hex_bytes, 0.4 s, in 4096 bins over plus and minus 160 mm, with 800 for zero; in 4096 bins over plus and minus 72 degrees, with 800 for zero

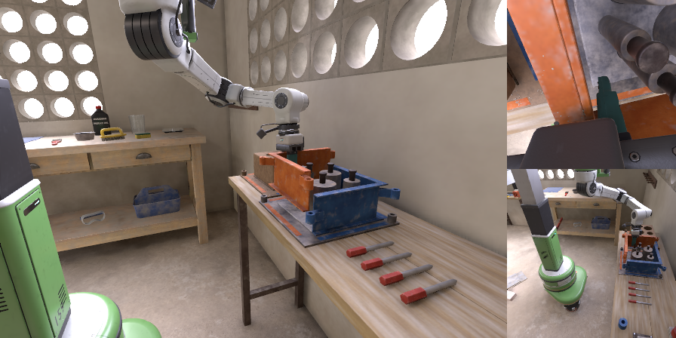R 111 234 777, 4 99 -12, 33 -12 -93, 16. Base. Camera 335, -1 27 96, 100 3 0

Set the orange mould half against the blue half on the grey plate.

8017DF8B3800800800FEA800800800
